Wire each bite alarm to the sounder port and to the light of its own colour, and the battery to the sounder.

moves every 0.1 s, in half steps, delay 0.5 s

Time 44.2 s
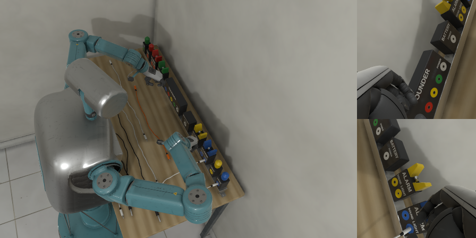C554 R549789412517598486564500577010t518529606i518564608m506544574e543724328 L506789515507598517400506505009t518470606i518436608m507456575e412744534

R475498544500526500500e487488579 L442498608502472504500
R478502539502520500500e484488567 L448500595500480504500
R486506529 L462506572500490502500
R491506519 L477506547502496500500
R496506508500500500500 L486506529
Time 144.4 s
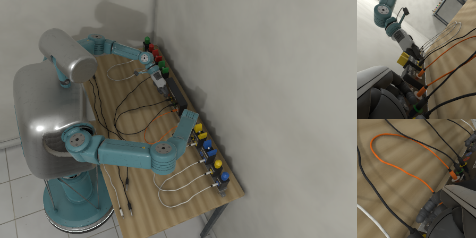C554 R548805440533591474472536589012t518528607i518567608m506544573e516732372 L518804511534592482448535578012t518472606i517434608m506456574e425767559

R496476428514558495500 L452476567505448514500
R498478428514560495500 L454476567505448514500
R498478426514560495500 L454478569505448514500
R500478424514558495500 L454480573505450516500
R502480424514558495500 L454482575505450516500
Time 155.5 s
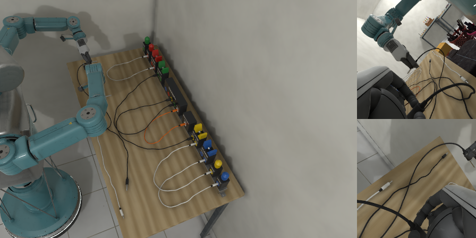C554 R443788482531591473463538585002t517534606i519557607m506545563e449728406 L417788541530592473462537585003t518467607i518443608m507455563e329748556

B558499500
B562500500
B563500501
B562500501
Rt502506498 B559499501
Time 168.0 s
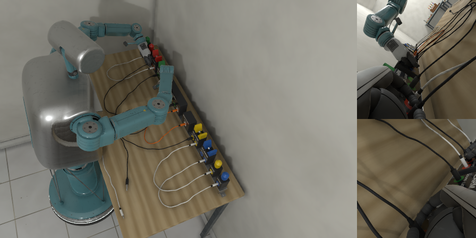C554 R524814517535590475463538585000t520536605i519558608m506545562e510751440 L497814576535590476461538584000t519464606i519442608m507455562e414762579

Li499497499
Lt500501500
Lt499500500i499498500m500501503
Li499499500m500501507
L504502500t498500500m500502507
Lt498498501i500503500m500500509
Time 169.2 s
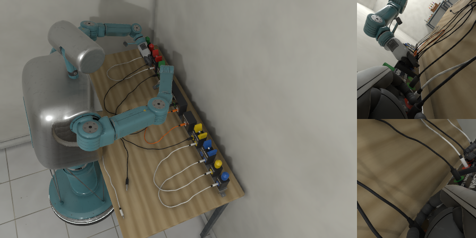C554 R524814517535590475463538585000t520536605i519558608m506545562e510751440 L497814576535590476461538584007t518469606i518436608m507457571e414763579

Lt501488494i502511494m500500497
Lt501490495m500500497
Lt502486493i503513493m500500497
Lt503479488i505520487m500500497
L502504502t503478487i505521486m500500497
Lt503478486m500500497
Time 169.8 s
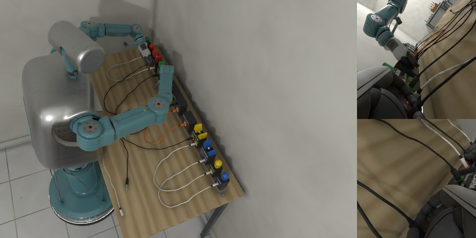C554 R524814517535590475463538585000t520536605i519558608m506545562e510751440 L497814575535590476461538584002t518466606i518441607m507456573e414763579

L504502502i505521485m500500497
L508502504m500500497
L510500505
L512498507i505522485m500499498
L517498509
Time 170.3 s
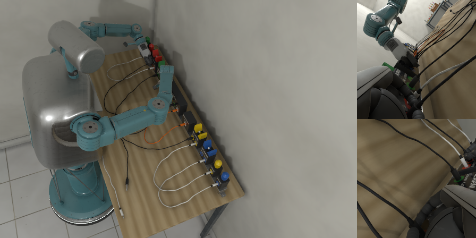C554 R524814517535590475463538585000t520536605i519558608m506545562e510751440 L497815575535590476461538584000t518464605i518442607m507456568e414763579

L519498511
L521498511
L521498511
hold
hold
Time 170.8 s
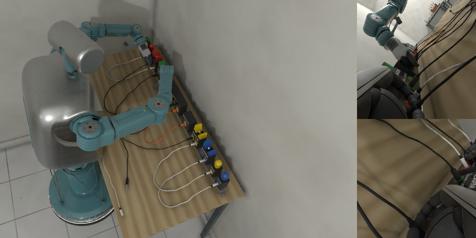C554 R524814517535590475463538585000t520536605i519558608m506545562e510751440 L497815576535590475461538584000t519464605i519442607m507456564e415763579

R508498500 L508500506e500492502
R496500496 L500504502e488492505
R496500496 L498504500
R498500498
hold
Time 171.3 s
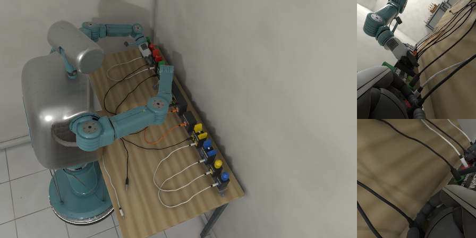C554 R524814517535590475463538585000t520536605i519558608m506545562e510751440 L498815576535590475462538584000t520464605i519442607m507455563e416763578

hold
Rt502512494i503487493 Lt501489495i502513494
Rt501500500i500499500 Lt501500500i500501500
Rt500499500i499500500 Lt500501500i500499500
R496502498t499498500i496501499 Lt500501500
Rt500498500i499501499 Lt500502501i500499499
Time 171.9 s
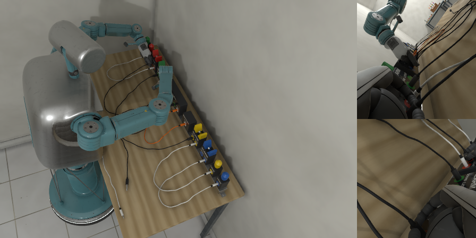C554 R524814516536590475464538585000t518537605i518558608m506545562e511751439 L498815576535590476461538584000t519463604i519442607m507455563e414762579

Rt500497501i499502499 Lt500503500i500499499
Rt500496500i499504499 Lt500504500i500498499
Lt500502500
Rt500499500m500499504 Lt500500499
Rm500498507 Lt500499500m500500501
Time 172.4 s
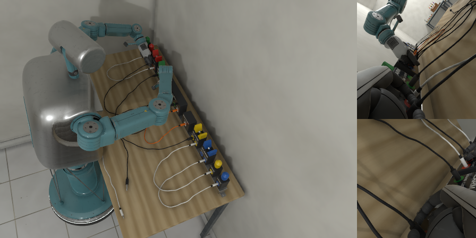C554 R523814516536590475465538586003t518535606i519560609m506545562e511751439 L498815576535590476461538584002t519465604i518439608m507455563e414762579

R496492502i500499500m500499509 L496492502t499500501i499499501m500501505
R488480505 L488480505t499501502m500500506
R480466495500502500500t499497500i499502500m500501505 L480470503500498500500t498505502i499496501m500500506
R475458475502510500500 L474470500500492502500m499500506
R481456449506524498500t499497500 L470470498502482506500
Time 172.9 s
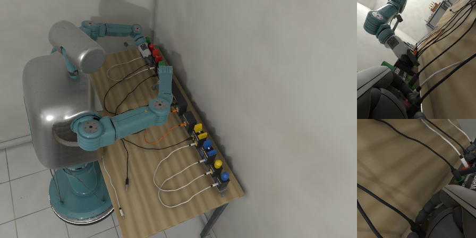C554 R523814516536590475464538585009t518530606i518564608m506544563e511751439 L498815576535590476461538584007t519468605i518437607m507455563e414762579

R493454420508540496500 L464464502503468510500t500501500m500501503
R508456403510554495500e540464403 L460462508505458512500
R516460401512560495500e532468404 L461462512505454512500m500500501
R523468407512560493500e523476411 L465466518505452512500
R525474410512560493500e515484419 L469470524503452512500
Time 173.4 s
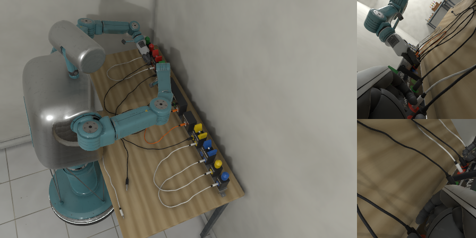C554 R520808515535590475467537587011t518529606i517566608m506544573e513748436 L494810576535591477459537583011t517472606i517434608m507456571e408759581

R527476414512560495500e510486423 L472472528503452512500
R529478414512560495500 L474472528505454512500
R531480416512560493500 L476474527505454514500
R529480418512560493500 L476476529503452514500
R531482418512560493500 L476478533503452514500
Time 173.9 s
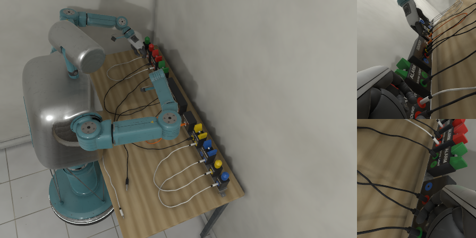C554 R521797491527591470511528595013t517527606i517566608m506544574e522740412 L484801580531595493428528563013t517473606i517433608m506456574e387748583

R533482416512560493500 L476478535505452514500
R535486412512560493500e490494434 L478478537505452512500
R537486410512560493500e486494435 L476478539505450512500
R539488408512558493500e482498433 L477480543505450512500
R540488403512558493500e478502429 L477484545505452514500
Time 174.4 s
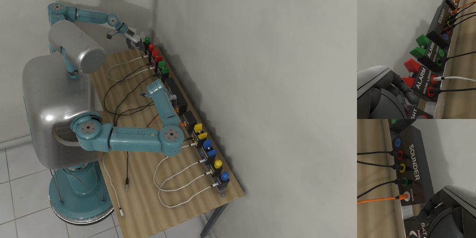C554 R528792468515594469561516577013t517527606i517566608m506544574e523738393 L477794588520598508405517528013t517473606i517433608m506456574e376741580

R539494408510550495500e474504433 L479490543505460512500
R535500422506534498500e475504443 L482498539502472508500
R527506444502518498500 L486504527502486504500
R516510467 L493510514
R507508486 L498508506
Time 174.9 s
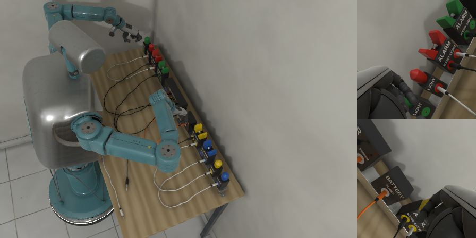C554 R537787445505597475594504535013t517527606i517566608m506544574e520737375 L470788598503598517401506485013t517473606i517433608m506456574e373740579

R502506494500500500500
L500502500
R500500500
L500500500500498500500
hold
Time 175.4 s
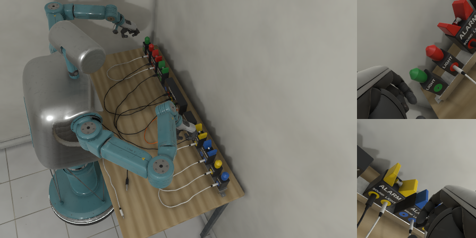C554 R545788427502598480600500508013t517527606i517566608m506544574e514739362 L465788607493598519407500464013t517473606i517433608m506456574e374740580

hold
hold
hold
hold
L498498498
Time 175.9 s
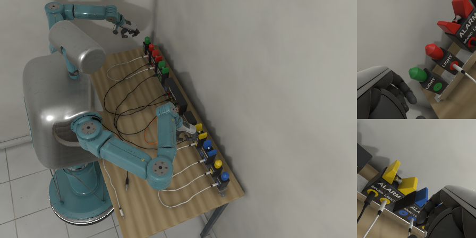C554 R545788426502598480600500508013t517527606i517566608m506544574e513739361 L465789607493598519407500463013t517473606i517433608m506456574e374740580

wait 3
B499500500
B493500500
B483499500
B471498500
B460497500
B451497500
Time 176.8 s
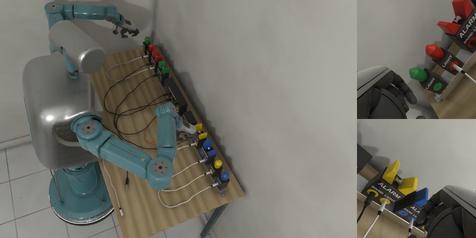C554 R545788426502598480600500508013t517527606i517566608m506544574e514739361 L465788607493598519407500463013t517473606i517433608m506456574e374740580

B444496500
B439496500
B436496500
B436496500
B439496500
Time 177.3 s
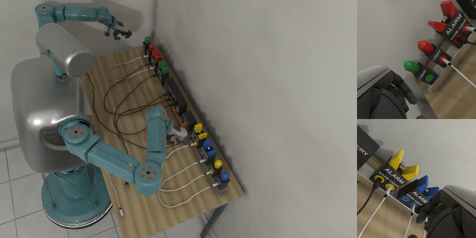C554 R535789421502598479600500508013t517527606i517566608m506544574e503739355 L455788601492598519407500463013t517473606i517433608m506456574e364740574

B445496500
B452497500
B460497500
B470498500
B482499500
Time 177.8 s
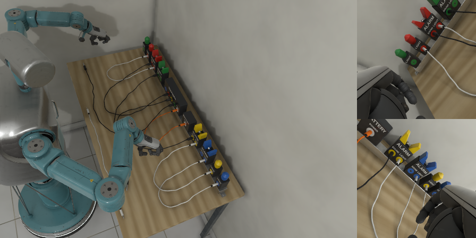C554 R502788404502598480600500508013t517527606i517566608m506544574e473739340 L422788584493598519407500463013t517473606i517433608m506456574e334740559

hold
hold
hold
hold
hold
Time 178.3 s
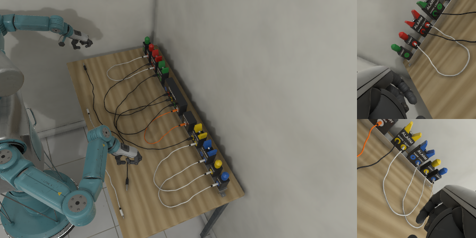C554 R482788393502598480600500508013t517527606i517566608m506544574e451739328 L402788573493598519407501463013t517473606i517433608m506456574e312740547

hold
R500504500 L500504500
R498522496 L498522498
R496544494500502500500 L498544498500498500500
R496570492 L498572498
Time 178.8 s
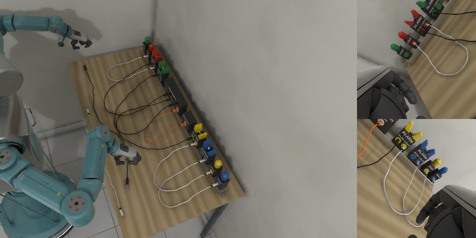C554 R482788393502598480600500508013t517527606i517566608m506544574e450739328 L402788573493598519407500463013t517473606i517433608m506456574e311740547

R495590490500504500500 L498592496500498500500
R495604490 L498604496500496500500
R496606494500504500500e503536512 L498606496
R496594496e503532514 L498594498500498500500
R498574498 L500574498
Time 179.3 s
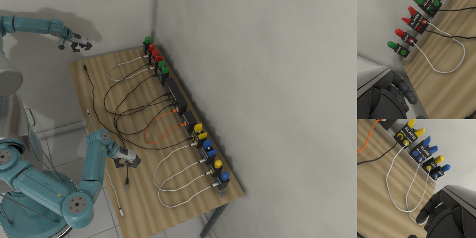C554 R481795392502598479600500508013t517527606i517566608m506544574e450741327 L401795573493598519407500462013t517473606i517433608m506456574e310741546

R498552500 L500550498
R500534500t500503500i500497500 L500534500t500497500i500503500
R500524500t501505500i501495500 L500524502t501495500i501505500
R500518500i501495500 L500520500t500495500i501505500
R500510500t500503500i501494500 Lt500497500i501506500
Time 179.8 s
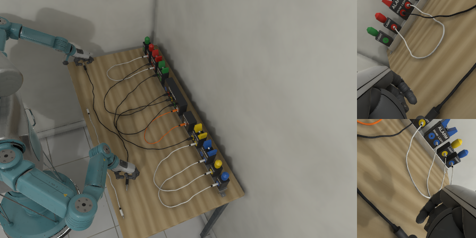C554 R480820391501598479600500505013t517527606i517566608m506544574e450751329 L401820572492598519408500460013t517473606i517433608m506456574e314746548

Ri501495500
R498506500t500501500i500495500 Lt500499500i500505501
Rt500498500i499500500 Lt500498500i500505501
Rt500501498i500498499m500500499 Lt500501499i500501499
Rt501505497i501495498m500500497 Lt501497497i501503497m500500497
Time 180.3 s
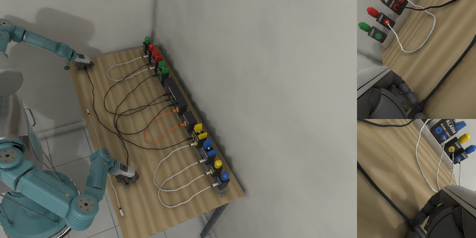C554 R480828390501598479600500505006t518532606i518562608m506544574e450755330 L401828572492598519408501460006t518468606i518438607m506456574e317749548

Rt501507496i501493497 Lt501494496i501506496
Rt501506498m500500497 L498506500500500502500m500500497
Rt500507498i501493498m500500497 L498504500t500493497i501507498m500500497
Rm500500497 Lt500494498m500500497
R498496500i501492497m500500497 L498496500m500500497
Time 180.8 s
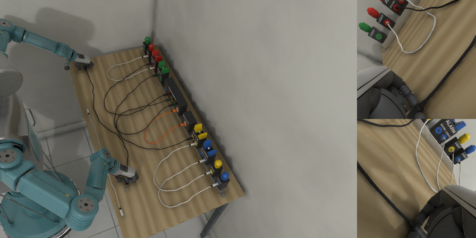C554 R480828391501598479600499505004t517532606i518559607m507544573e450756330 L401828572492598519408501460004t517468606i518441607m506456574e317749548

R498488500t501507497m500500497 L498488500m500500497
R498482500 L498482500t501493497i502508497m500500497
R500478500t501505498i501494497m500500497 L500476498t500495498i501506498m500500497
R500476502498494500500t500503499i501496499m500500497 L505466488500504500500t500498499i500504499m500500497
R500474508496488502500 L514456473498510498500m500499498
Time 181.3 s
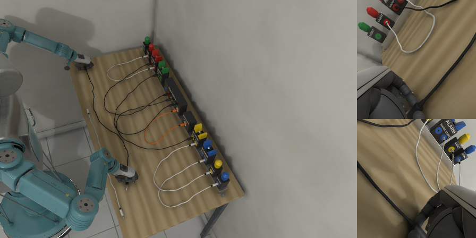C554 R480828391501598479600499505002t518534606i518558607m507544568e450756330 L401828572492598519408500460001t518466605i519442607m506456569e317749548

R503468512494472504500m500501499 L525444450498524494500
R503460514492454506500e495468482 L534440432495538490500
R503456510490442509500e491460477 L539442420493546488500
R504456508488440509500 L541448417493550488500t500496498i501505497
R506460506488438509500 L543456419493550488500i501506497m500500499
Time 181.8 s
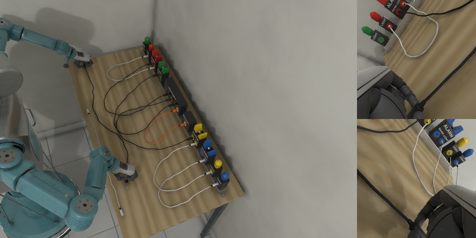C554 R480823391501598478600500508002t518534606i518558608m507544564e450754329 L401821570492598519408500462002t518466606i518442608m506456564e315747548

R508460504488438509500i500495497 L543462421493550486500i501505497
R508462500488438509500 L542466423493550486500t501498499i501504498
R508462498488438509500t500504498i501494497 L542468423493550488500
R510464495488438509500t500505498i501493497 L542472423493550488500m500500501
R512464493486438509500t501506497i502493496m500500499 L543474421493552488500t500497499
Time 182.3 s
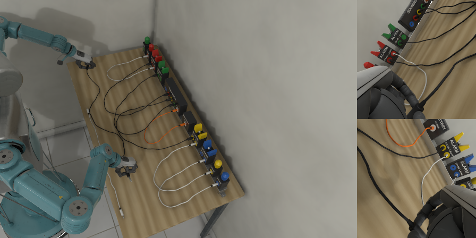C554 R481812394506596472586509550003t518534606i519558608m507545563e448746325 L411807551507599515400508498002t518466606i518442608m506455564e313744547

R512464491486438509500t501507497i502492496 L543474421493552486500e554516507
R513466489488438509500t501508496i502491495 L545474419493550486500e560514506
R515466487488438509500 L547474417493550488500e572526502
R517466485486438509500 L549476413493550488500e582532497
R521466483486438509500 L553478411493550486500e590532491
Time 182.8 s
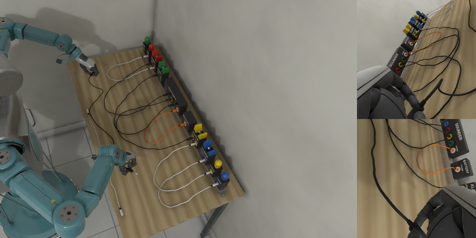C554 R484802393516593468545522586003t518534606i518557608m507545563e445740319 L423798530522597502411520541002t518466606i519442608m506455563e320747549

R523470481488442509500 L557478411493546488500e597528484
R523476485492456506500 L553482421495536490500i501505497
R523484489494470504500 L544488437498522494500t500496498
R518492495t501506497i501493496 L532494460498510496500t500495497i501506496m500500499
R512498499498496500500t501503498i500495497 L523498479t500497498i500504498
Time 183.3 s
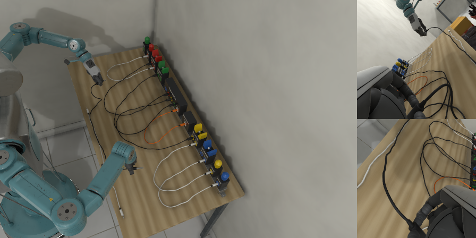C554 R488793390527591470491534594002t518534606i519557608m507545563e445737320 L436791508530594484441532574003t518467607i519442608m506455564e337753550

Rt501503499i500496498 L512500493500500500500
Rm500500501 L504500500t500497499
Rt500503499 Lm500500501
hold
hold
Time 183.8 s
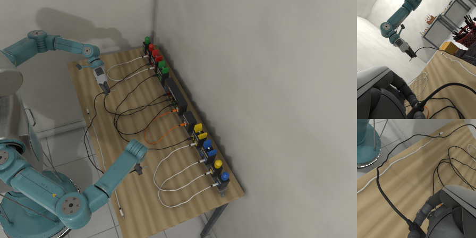C554 R494788387531591473463537585002t518534606i520557608m507545563e448735325 L447788491531591473463537585002t518466606i519443607m506455563e358758545

hold
R502502500
L502502502
hold
hold
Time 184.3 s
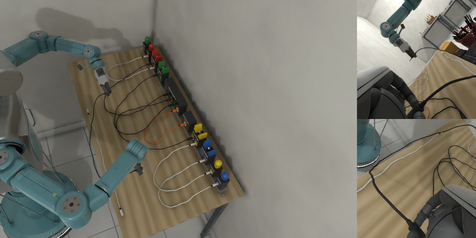C554 R494788387531591473463538585003t518533607i519557608m507545563e448735325 L448788490531591474462537585003t518467607i518442608m506455564e360758544

hold
B504500500
B513501500
B525502500
R504502504 B538503500
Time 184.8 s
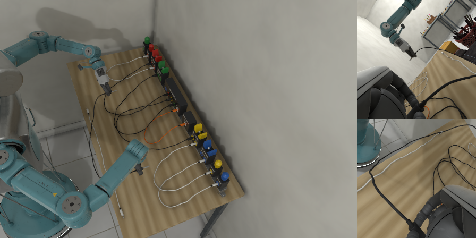C554 R494788387531591473463538585003t518533607i519557608m507545563e448735325 L449788490531591474462537585003t518467607i518442608m506455564e360759544

B549504500
B557505500
B561506501
B561505501
B559505500
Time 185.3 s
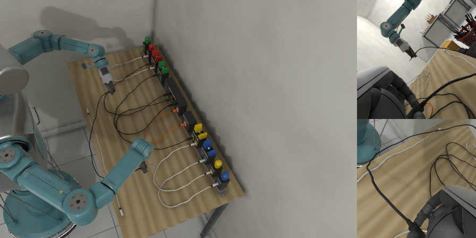C554 R501788390531591473463538585003t518533607i519557608m507545563e453735328 L455788494531591474462537585003t518467607i518442608m506455564e364759547

B554505500
B547504500
B536503500
B524502500
B510501500
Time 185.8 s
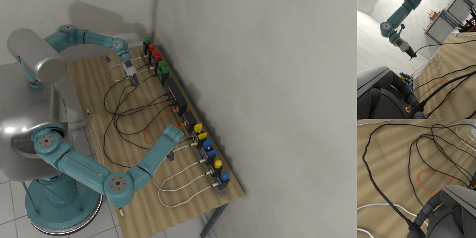C554 R529788407531591473463538585003t518533607i519557608m507545563e480735343 L483788510531591474462537585003t518467607i518442608m506455564e391759562

hold
hold
hold
hold
hold
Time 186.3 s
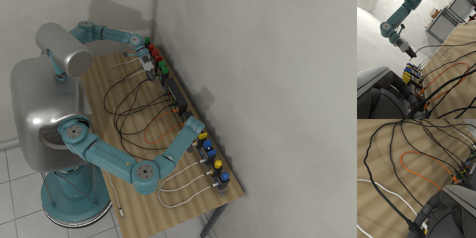C554 R547789416531591473463538585003t518533607i519557608m507545563e501735354 L501788519530592473462537585003t518467607i518442608m506455564e412759573

hold
R504520502 L506520500
R512544503 L514544501
R520570505 L522568505500498500500
R524582505500498500500 L526582506500498498500
